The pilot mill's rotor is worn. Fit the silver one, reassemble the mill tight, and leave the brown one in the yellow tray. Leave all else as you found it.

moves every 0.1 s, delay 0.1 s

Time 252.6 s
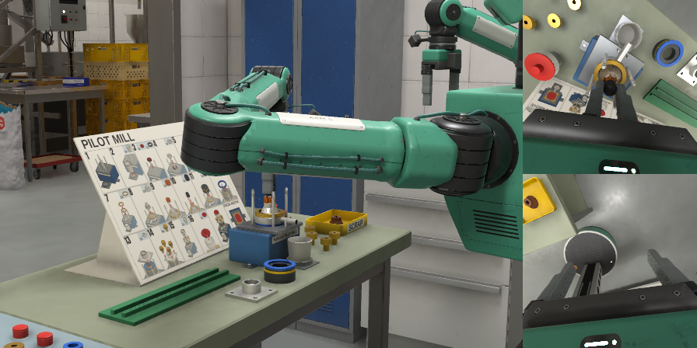C510 R609533712499600500569501572110e691513738 L502571625499600500467500405019e481533536

L502501499500558500500
L502501499500558500500
L502501498500559500500e500503501
L501501498500555500500
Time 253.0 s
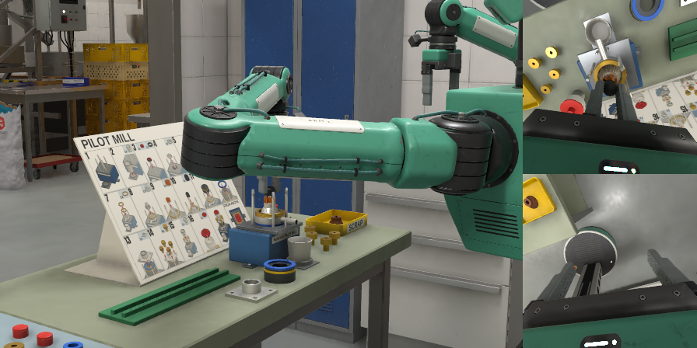C510 R609533712499600500569501572110e691513738 L502571625500600500407500463019e481535536

L501501498500534500500
L501501498500512500500
hold
hold
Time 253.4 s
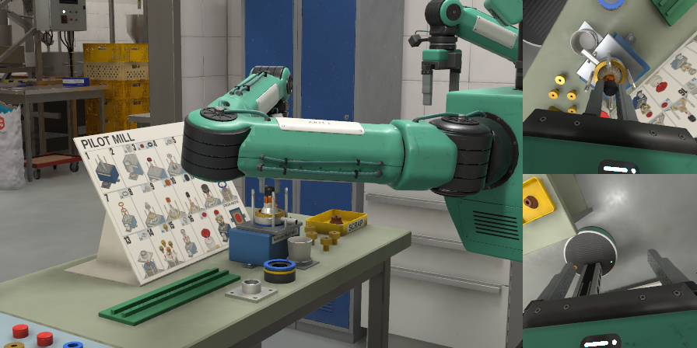C510 R609533712499600500569501572110e691513738 L502571625500600500400500504019e481535536

L501501498499476500513
L501501498499452500500
L501501499500443500500e500496500
L501499499500442500500
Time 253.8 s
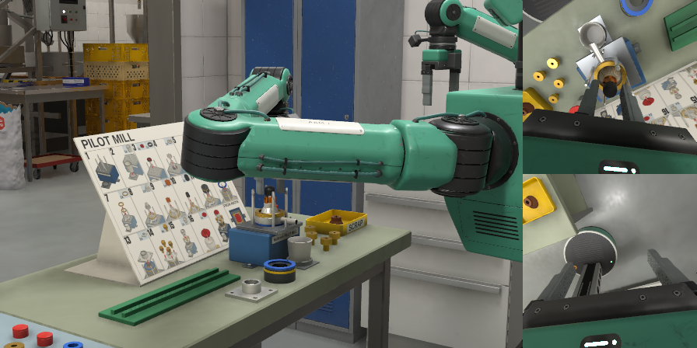C510 R609533712499600500569501572110e691513738 L502572625500600500409500459032e481535536

L501498499500441500500
L500499499500441500500e501494501
L500499500500442500500
L501499500500442500500
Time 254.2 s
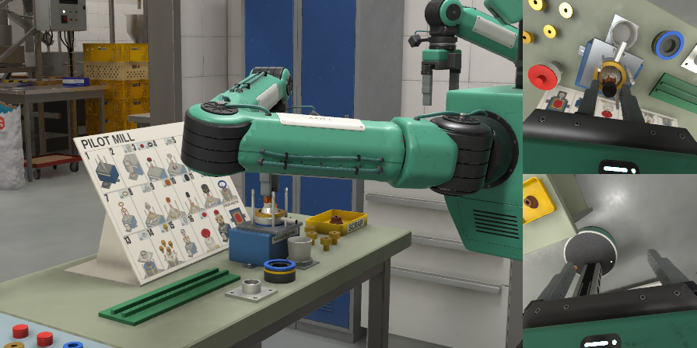C510 R609533712499600500569501572110e691513738 L502572625500600500474500403032e481533536

L501500499500442500500e500497500
L501499499500442500500
L501499499500442500500
L501499499500442500500e501495501
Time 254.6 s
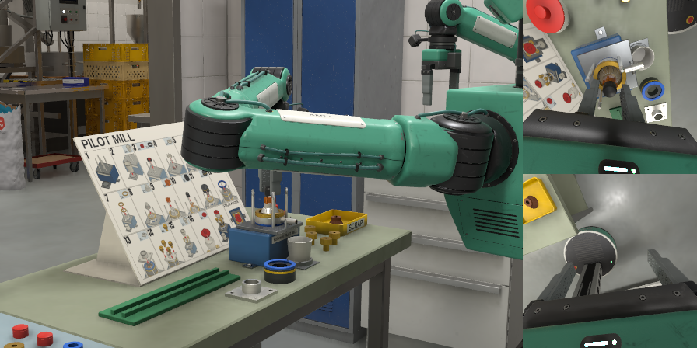C510 R609533712499600500569501572110e691512738 L502572625500600500558500418032e481532535

L500499499500442500500
L500499499500442500500
L501499500500442500500e500495500
L501499500500441500500
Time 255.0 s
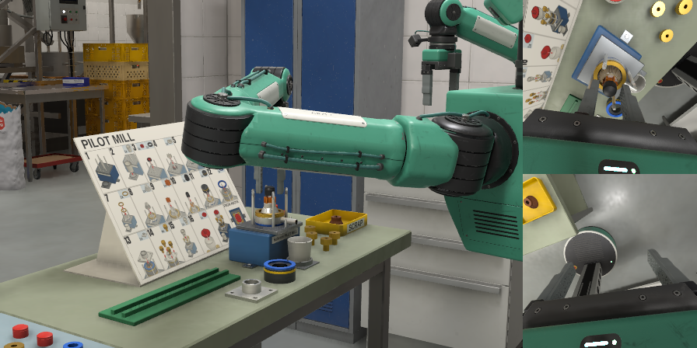C510 R609533712499600500569501572110e691513738 L502572625500600500600500492032e482530535

L501499499500441500500
L501500499500442499500e501495500
L501499499500442499500
L501499499500442500500
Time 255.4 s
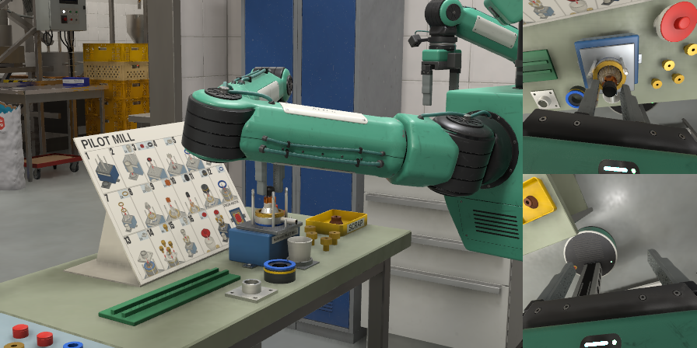C510 R609533712499600500569501572110e691513738 L502572625500600500569500572032e482528535

L501499499500442500500e501494501
L500499500500442500500
L500499500500442500500
L501499499500442500500e501495501
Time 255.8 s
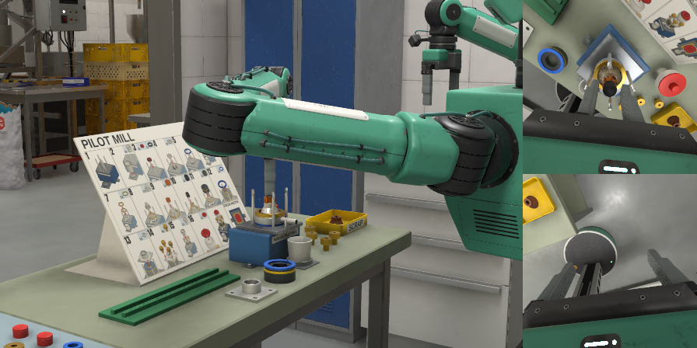C510 R609533712499600500569501572110e691513738 L502572625500600500489500599032e483525534

L501499499500442500500
L501499499500446500500
L501499499500466500500
L501499499500488500500
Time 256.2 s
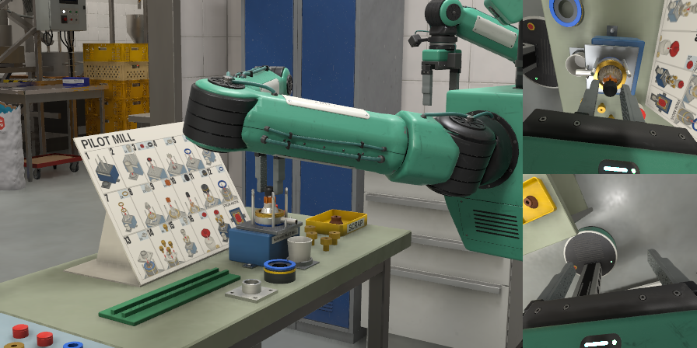C510 R609533712499600500569501572110e691513738 L502571625500600500420500560032e483524534

hold
hold
L501500500500525500468e499501502
L500500500500549500500
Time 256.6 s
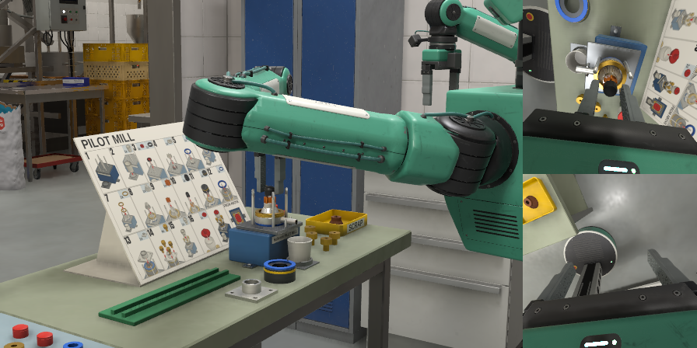C510 R609533712499600500569501572110e691513738 L502571625500600500420500561032e483524534

L500499499500557500500e499503501
L500499499501558500500
L500499499501558500500
L500499499501558500500e499505502
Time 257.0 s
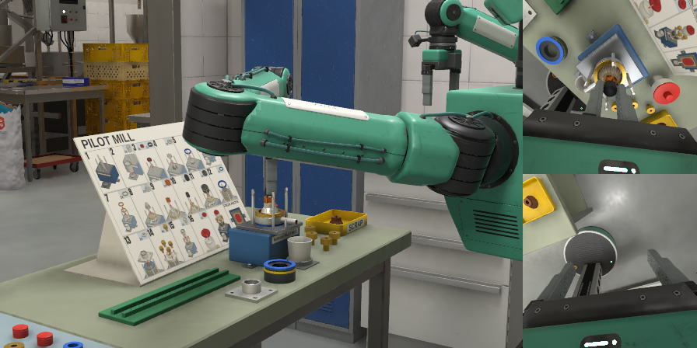C510 R609533712499600500569501572110e691513738 L502572625500600500494500600020e483525534

L500499500501558500500
L500499500501558500500
L500499500501558500500e499504501
L500499500501559500500
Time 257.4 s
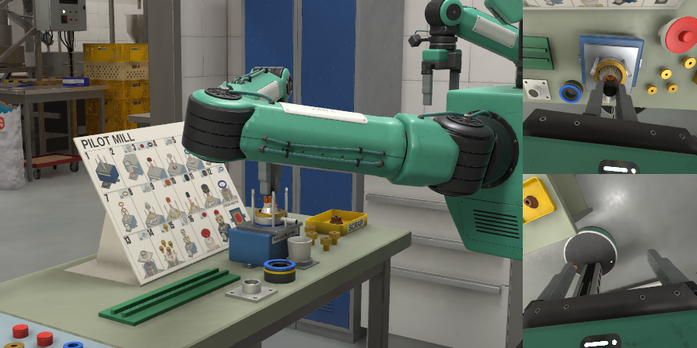C510 R609533712499600500569501572110e691513738 L502572625500600499573500568020e482528535

L501499500501559500500
L501499500501558500500e499504500
L501499500501558500500
L501499500501558500500
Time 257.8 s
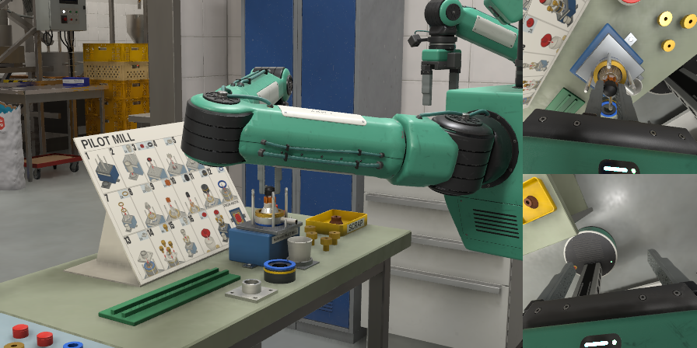C510 R608533712499600500569501572110e691513738 L502572625500600500599500487020e482529535

L501499500501558500500e500503502
L501499500500558499500
L501499500500558499500
L502499500500559500500e499503502
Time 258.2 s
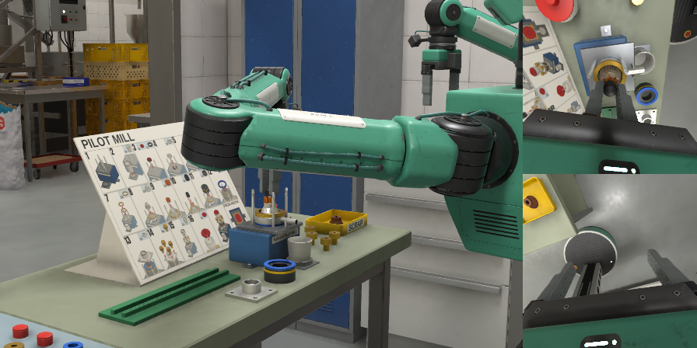C510 R609533712499600500569501572110e691513738 L502572625500600500553500415020e482531535

L502499500500559500500
L502499500500558499500
L502499500500558500500
L502499499500558500500e499504501
